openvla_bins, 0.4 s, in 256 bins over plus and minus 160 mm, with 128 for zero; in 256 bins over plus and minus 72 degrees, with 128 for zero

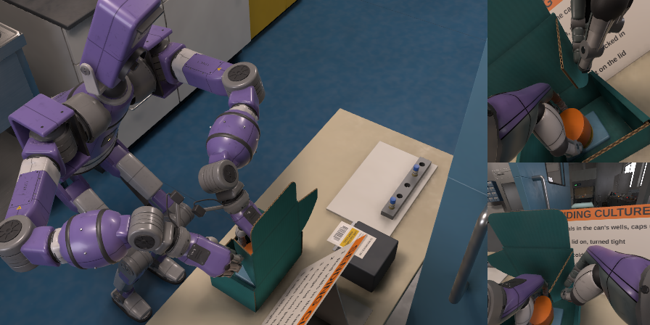R -19 204 1330, 47 19 86, 74 46 -50, 0, tips 15 37 125, 16 57 126, 6 43 74, -10 40 66. L 30 216 1445, 6 68 73, -80 -40 44, 37, tips 15 -11 124, 16 -81 125, 6 -45 63, -10 -43 56. Base. Camera 1275, -6 -68 -73

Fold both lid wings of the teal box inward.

127 128 127 128 128 127 0 128 129 128 128 128 128 128 128 128 128 128 128 128 128 128 128 128 128 57 128 128 128 128 128 128 128 128 128 128 128 128 128 128 128
